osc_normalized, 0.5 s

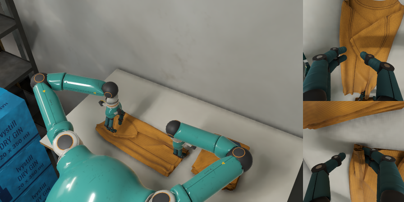R 499 -57 33, 37 0 -93, -93 -1 -37, 38, tips 0 -28 146, 12 27 147, -12 27 147. L 386 262 92, 0 0 -100, 100 0 0, 32, tips 0 25 146, 12 -25 147, -12 -24 147. Camera -362 -589 1327, 55 46 -70, 60 -80 -5

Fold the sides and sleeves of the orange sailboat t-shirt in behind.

[-0.056, 0.004, 0.026, 0.005, -0.273, 0.000, 0.39, 0.000, 0.000, 0.000, 0.000, 0.000, 0.000, 0.000, 0.000, 0.000, 0.000, 0.000, 0.000, 0.000, 0.000, 0.000, 0.49, 0.000, 0.000, 0.000, 0.000, 0.000, 0.000, 0.000, 0.000, 0.000]
